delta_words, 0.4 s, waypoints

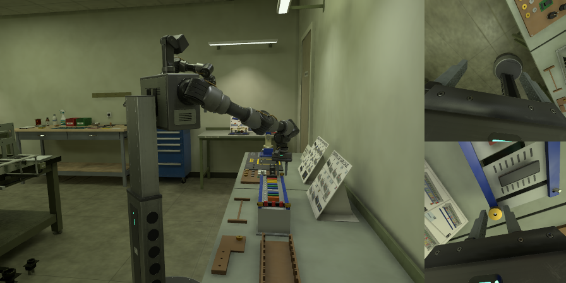R 393 467 1841, 0 100 0, -95 0 31, 34. L -20 127 2283, 0 100 0, 54 0 -84, 110. Base. Camera 605, 0 15 99, 100 2 0

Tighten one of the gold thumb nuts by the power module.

R right 0 ccw 53 B500500500
